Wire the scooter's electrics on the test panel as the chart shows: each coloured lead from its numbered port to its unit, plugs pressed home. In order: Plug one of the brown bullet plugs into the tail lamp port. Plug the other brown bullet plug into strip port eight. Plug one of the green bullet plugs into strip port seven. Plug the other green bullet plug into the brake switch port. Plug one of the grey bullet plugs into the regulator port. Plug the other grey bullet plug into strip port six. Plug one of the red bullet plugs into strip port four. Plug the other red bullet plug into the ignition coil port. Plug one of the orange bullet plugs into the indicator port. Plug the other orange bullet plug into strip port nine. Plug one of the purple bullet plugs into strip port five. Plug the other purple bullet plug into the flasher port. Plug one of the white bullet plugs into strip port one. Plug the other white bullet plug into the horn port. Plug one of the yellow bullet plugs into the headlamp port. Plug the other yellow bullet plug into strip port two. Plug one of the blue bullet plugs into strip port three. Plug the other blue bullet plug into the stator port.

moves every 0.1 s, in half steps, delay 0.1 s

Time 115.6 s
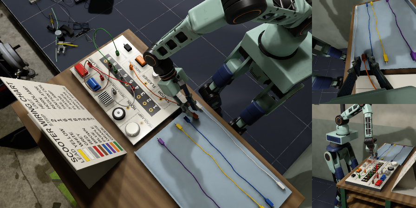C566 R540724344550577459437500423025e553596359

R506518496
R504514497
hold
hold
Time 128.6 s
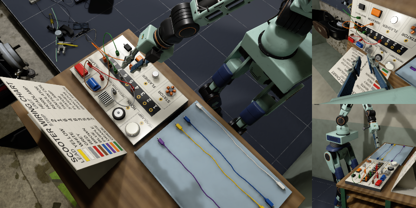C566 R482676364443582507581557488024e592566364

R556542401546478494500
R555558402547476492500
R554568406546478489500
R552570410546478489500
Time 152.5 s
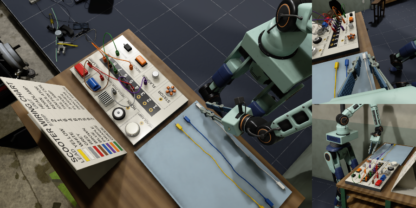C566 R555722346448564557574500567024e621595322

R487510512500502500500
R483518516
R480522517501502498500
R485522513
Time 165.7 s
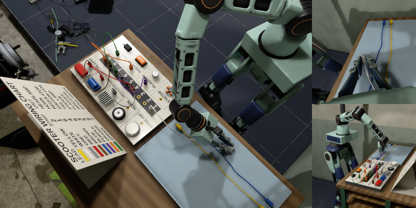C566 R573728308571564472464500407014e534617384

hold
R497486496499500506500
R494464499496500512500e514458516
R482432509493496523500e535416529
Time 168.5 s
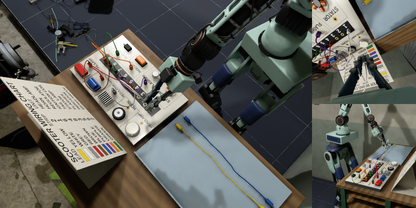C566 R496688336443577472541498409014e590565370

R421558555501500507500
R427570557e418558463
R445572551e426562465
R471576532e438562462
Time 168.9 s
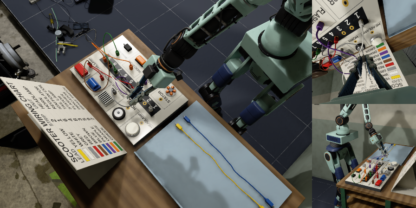C566 R479703348440575472542499409014e571578361

R487574516e453558463
R496558507502500501500
R499536502
R500516500
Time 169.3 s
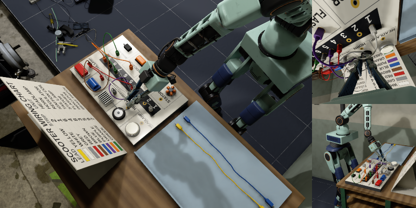C566 R478714350440575472542500409014e565587355

hold
hold
R499508502
R496516503
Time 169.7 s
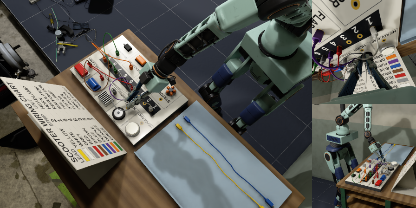C566 R478716350440575473542500409014e564588354

R496518503
R499514502
R500510500
R501510498
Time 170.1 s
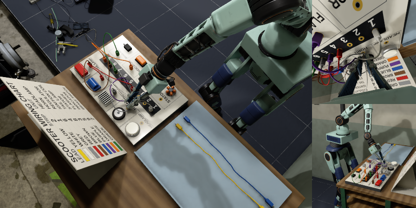C566 R477719351440575473542500409014e562591353

R501512498
R500512500
R500514500
R500516500501500498500
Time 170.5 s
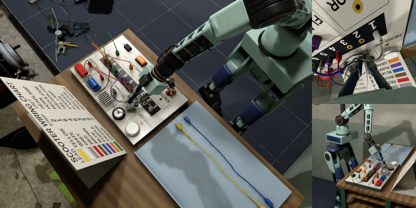C566 R477722351440575472542500409014e560593352

R500520500
R500522500
hold
hold
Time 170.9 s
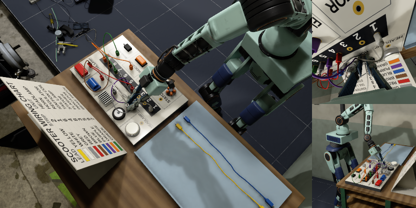C566 R477723351440575472542500409014e559595352

R500510500
R500506500
R500502500
R500500500
R500498500
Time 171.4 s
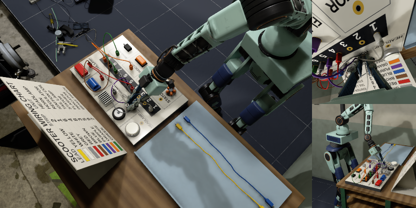C566 R477723351440575473542500409014e560594352

hold
hold
R500498500499500502514
R500498500499500502504
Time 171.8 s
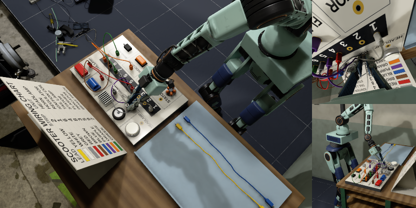C566 R477723351441576473542500409014e560594352

hold
hold
hold
R500496500
R500494500500500500482
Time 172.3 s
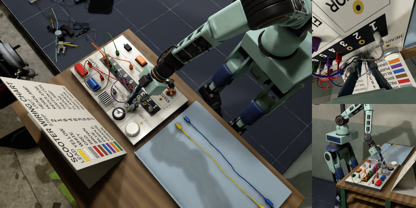C566 R477722351440575473542500409018e560594352

hold
hold
hold
hold
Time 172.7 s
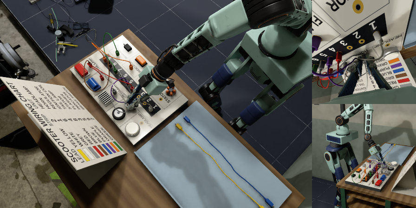C566 R477722351440575473542500409014e560593352

hold
R500502500
R500504500
R500510500
R500514500
R503514499
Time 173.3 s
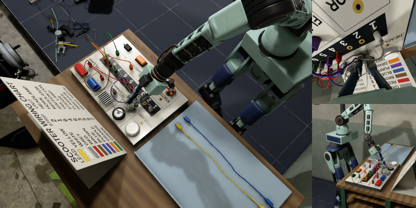C566 R477722351439575472542500409014e560594352

hold
R503508499
R502502501
R502498501
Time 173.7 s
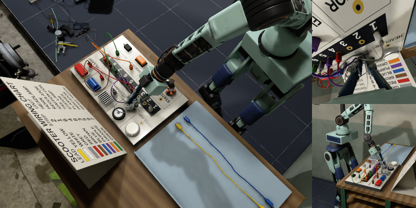C566 R477722351440575472542500409013e560594352

R502496501
hold
hold
R502496501500500500514
R502496501500500500507
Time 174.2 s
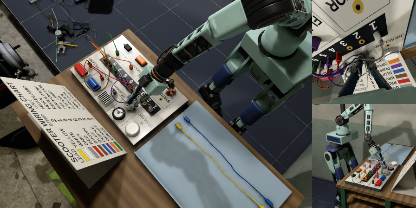C566 R477722351440575473542500409013e560593353

hold
R500498500
R506492501
R517478506e519482498
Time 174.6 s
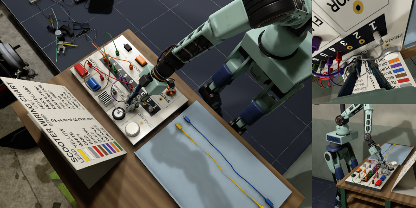C566 R477721351440575473542500409021e561592353

R533456505500500500504e538460504
R550430498e562432520
R560414487506498501500e585418527
R558412478516492504500
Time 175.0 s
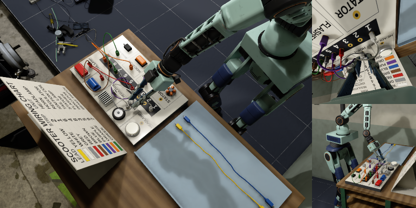C566 R484712351440575473542500409025e568584354

R548420470529484505500
R538428474539478506500
R530428477547472505500
R521428479549470504500
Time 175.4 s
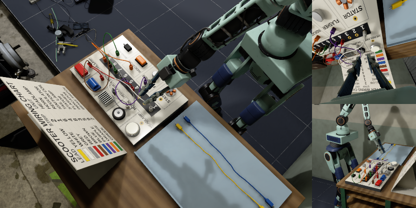C566 R495694346440577481551519416025e590569359

R518430482550472503500
R523434480550472503500
R535452475551470501500
R547476468550470498500
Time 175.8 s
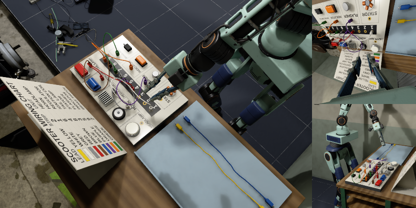C566 R500679342440580497567547443025e601562369

R553500466549470496500
R555522467549470496500
R551542470548470493500
R547558472550470489500
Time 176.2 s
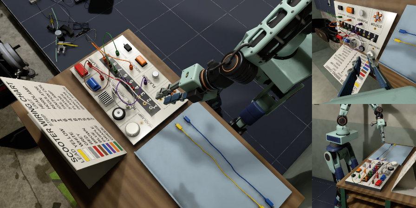C566 R513679334441579515578561485025e604564362

R541564476548470488500
R542568474549470487500
R541566476547472486500
R544568475549472482500
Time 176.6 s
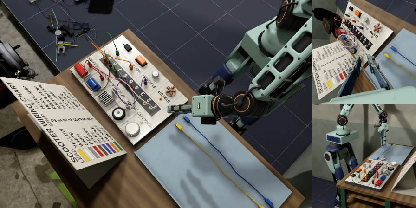C566 R522693329443576532582551525025e602574345

R540568478547472481500
R535572479548472479500
R529574483546474479500
R523576485542476479500
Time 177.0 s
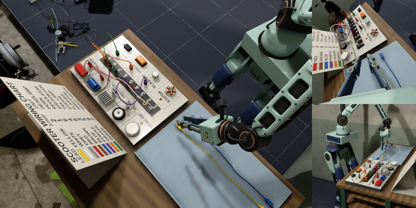C566 R530706325445570545580528553025e600585333

R516566490533482483500
R511548492520488487500
R504528496508494493500
R503512499
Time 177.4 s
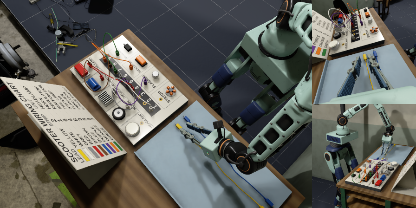C566 R534721322447565555573501568025e596601322

hold
R500498500500500500500
hold
hold
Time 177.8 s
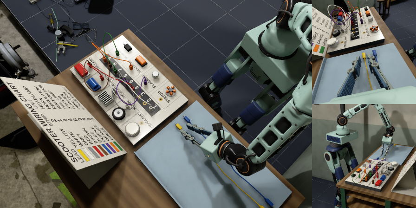C566 R534721322447564556573500569025e596601322

R493504505
R487510513
R479518519
R477522520
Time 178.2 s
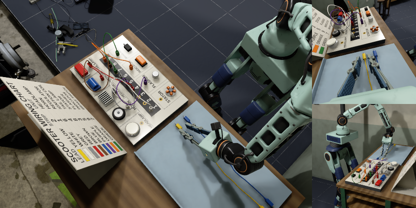C566 R532723324448564556573500569025e594602321

R483522516
R491522509498498499500
R496518504
R498512504
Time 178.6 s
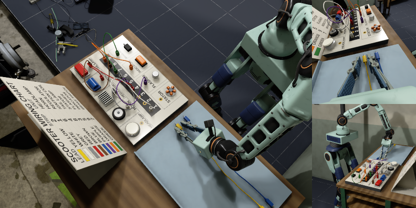C566 R529727327447565555573500569025e592604321

R499506502
hold
R500504500500500500476
hold
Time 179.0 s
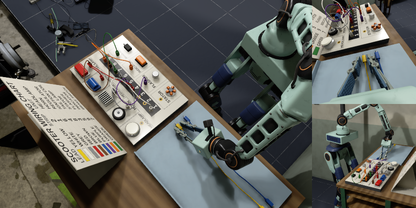C566 R528728327447565555572500569024e592605320

hold
hold
hold
hold
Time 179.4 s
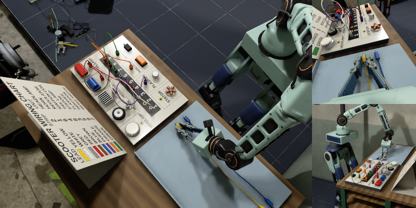C566 R529729328447565555572500569013e592606320

R498490499496502500500
R498476499489504504500
R496458503479508507500
R493450501466514510500
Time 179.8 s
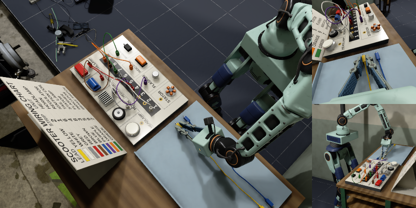C566 R528725327447567553574505567013e593602322

R484448501456520512500
R475452501451524513500
R469456500447524512500
R464460500449524508500
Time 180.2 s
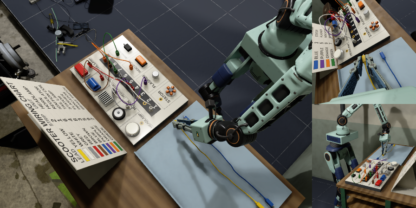C566 R524715328447577536581533549013e595587332

R464460500448526505500
R464462500448526505500
R462466504449526504500
R459472506450528502500
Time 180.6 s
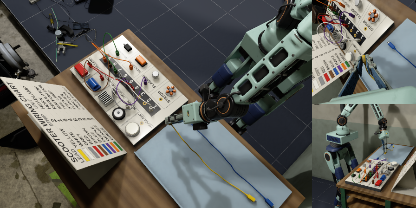C566 R516706327449585514586550515013e596576344

R453478510450528497500
R450486511449528495500
R451490513450528493500
R451492513450526493500
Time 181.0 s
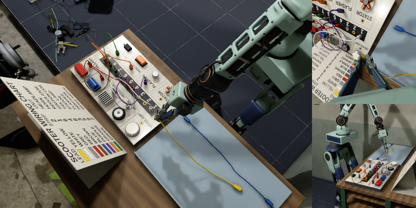C566 R506702329451587491586546477013e590571355

R454496515451526491500
R456504516452526489500e428504582
R461518516453524486500e425518579
R468532515454522484500e420530574
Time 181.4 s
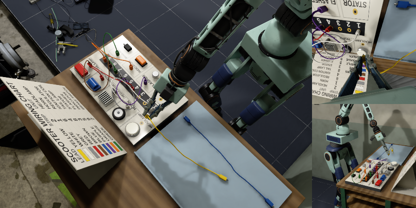C566 R495703333454583467579522443013e572572375

R475546514460520487500e426540555
R484554510470514489500e434544530
R494550504483508494500e453538508
R497536501493504496500e472526493
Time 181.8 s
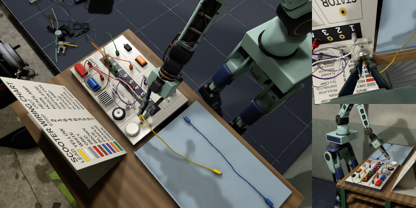C566 R491713335456577454573501432013e558580383

R500520500
hold
R501502503
hold
